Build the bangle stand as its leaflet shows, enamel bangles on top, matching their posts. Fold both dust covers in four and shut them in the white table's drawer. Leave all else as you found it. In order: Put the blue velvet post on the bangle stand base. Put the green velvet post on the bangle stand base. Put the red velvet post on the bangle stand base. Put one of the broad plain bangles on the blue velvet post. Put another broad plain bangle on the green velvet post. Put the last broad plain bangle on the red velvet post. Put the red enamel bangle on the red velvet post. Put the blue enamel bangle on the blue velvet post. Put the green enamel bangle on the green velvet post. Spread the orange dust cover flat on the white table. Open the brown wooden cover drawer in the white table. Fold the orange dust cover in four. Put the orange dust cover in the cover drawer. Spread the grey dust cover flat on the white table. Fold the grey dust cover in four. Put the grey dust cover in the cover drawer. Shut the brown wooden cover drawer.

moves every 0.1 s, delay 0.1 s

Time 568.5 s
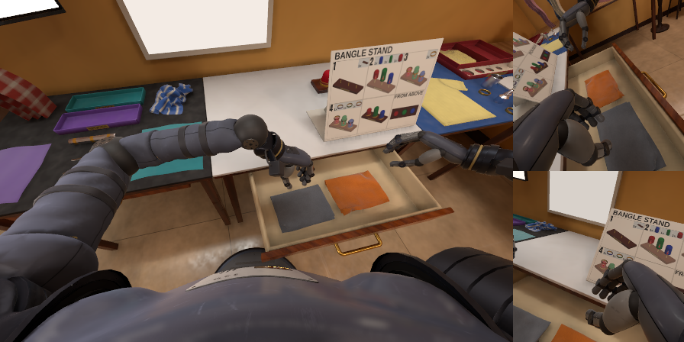C558 R599601326444582514472466590025t515527625i521567626m504567626r488567622l472569609e633569219 L524609309514596478405507469029t515475624i521431625m504431625r487431622l472429609e415579308 E497558

L473489495500498500500
L473489495500498499500
L473490495500498499500
L472491496500498500500
L472491496500498500500
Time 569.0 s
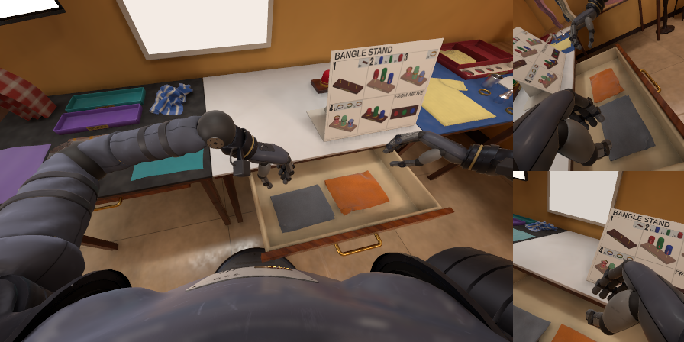C558 R599601326444582514472466590025t515527625i521567626m504567626r488567622l472569609e633569219 L511604306516596479407508465029t515475624i521431625m504431625r487431622l472429609e400576301 E497558

L472491495500498499500
L472493495500498499500
L472493495
L474494495499498500500
L477496496
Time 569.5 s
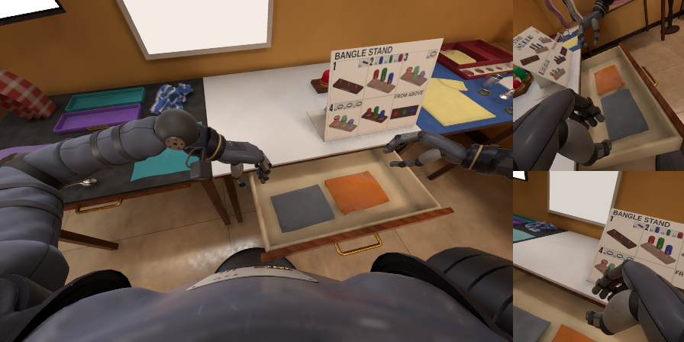C558 R599601326444582514472466590025t515527625i521567626m504567626r488567622l472569609e633569220 L495599304519596480408510462029t515475624i521431625m504431625r487431622l472429609e385573290 E497558

L483498497500499500500
L489498498
L494499500
hold
L500500500
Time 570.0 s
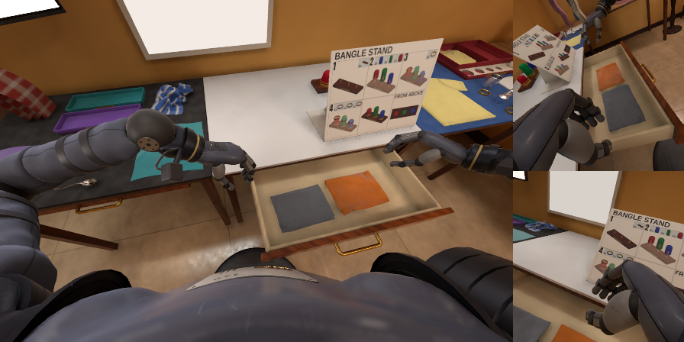C558 R599601326445582514472466590025t515527625i521567626m504567626r488567622l472569609e633569220 L488598303519596480409510460029t515475624i521431625m504431625r487431622l472429609e381571285 E497558

hold
B499500500
B492500500
B478500500
B464500500
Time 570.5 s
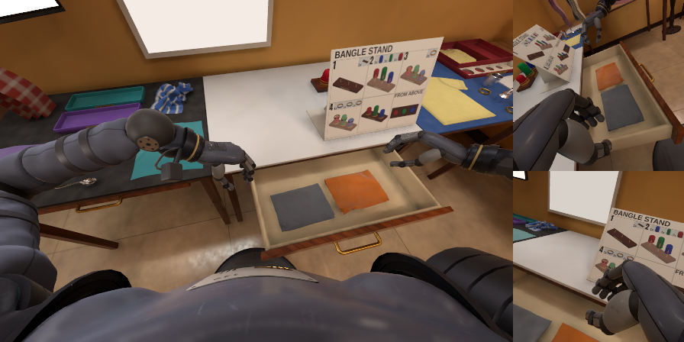C558 R599601325445582513472467590025t515527625i521567626m504567626r488567622l472569609e633569218 L488599302519596479409510460029t515475624i521431625m504431625r487431622l472429609e381571284 E497558

B453500500
B446500501
B444500501
B447500500
B455500500
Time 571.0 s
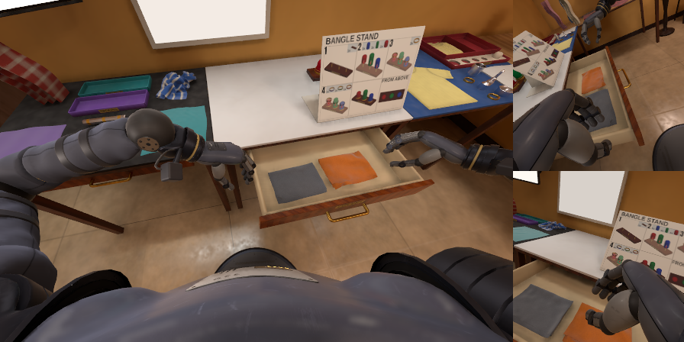C558 R599601326445582514472466590025t515527625i521567626m504567626r488567622l472569609e633569220 L488598303519596480409510460029t515475624i521431625m504431625r487431622l472429609e381571286 E497558

B466500500
B480500500
hold
hold
hold
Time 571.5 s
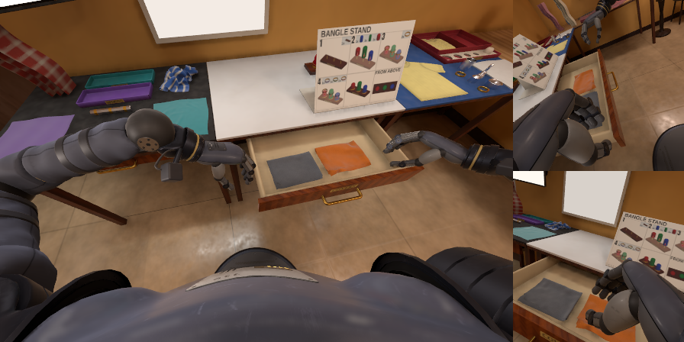C558 R599601326445582514472466590025t515527625i521567626m504567626r488567622l472569609e633569219 L488598303519596480409510460029t515475624i521431625m504431625r487431622l472429609e381571285 E497558

hold
hold
hold
Re503488501
Re504482500
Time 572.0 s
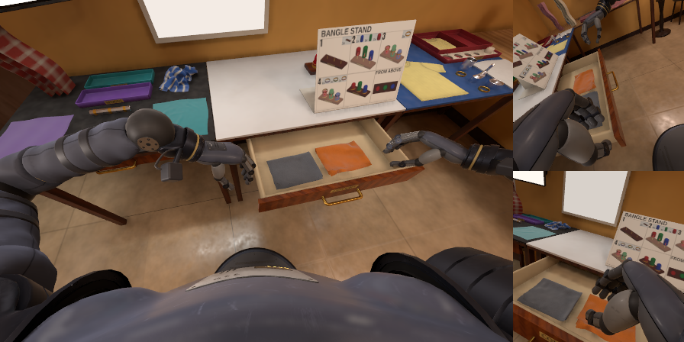C558 R599601326444582514472466590025t515527625i521567626m504567626r488567622l472569609e633567219 L488598303519596480409510460029t515475624i521431625m504431625r487431622l472429609e381571285 E497558

Re504481502
Re503484501
Re503483502
Re503483503
R499502498500501499500t500496500i500504500m500504500r500504500l500504500
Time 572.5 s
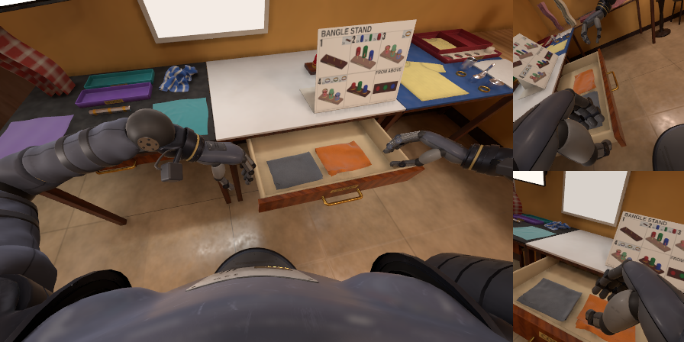C558 R599601326445582514472466590025t515527625i521567626m504567626r488567622l472569609e635557221 L488598303519596480409510460029t515475624i521431625m504431625r487431622l472429609e381571285 E497558

R497505495501502497500
R495508490501503494500
R494511487501504493500
R494513487502504492500
R493514487502504492500
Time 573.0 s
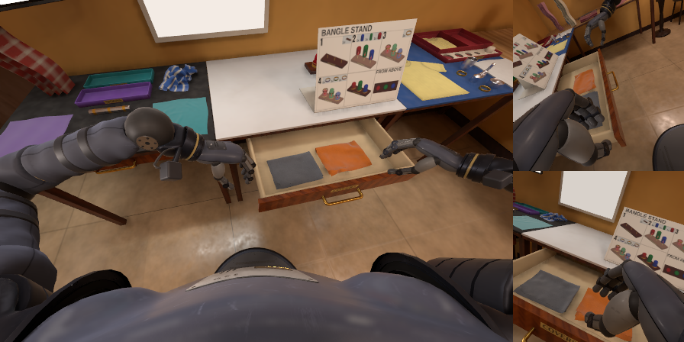C558 R597606321455587519474467591033t515523625i521570626m504571626r488571622l472573609e633555214 L488598303519596480409510460029t515475624i521431625m504431625r487431622l472429609e381571286 E497558

R493514487502504492500
R493514487502505491500
R492515487502505492500
R492516487502504493500
R493516488502504493500
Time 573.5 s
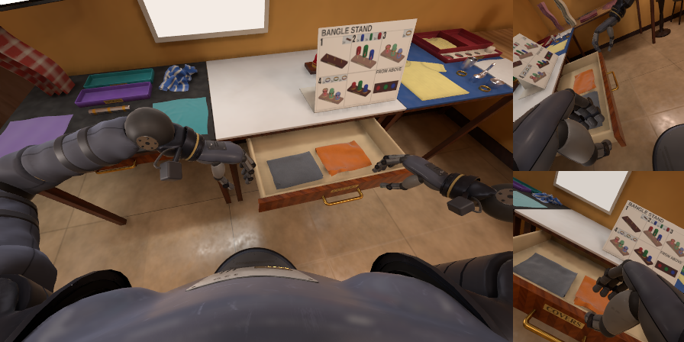C558 R593614314471592526477467591033t515523625i521570626m504571626r488571622l472573609e631547209 L488598303519596480409510460029t515475624i521431625m504431625r487431622l472429609e381571286 E497558

R493514489502504494500
R492514490502503495500
R491516490502503494500
R491519489502504494500
R493520488502504494500
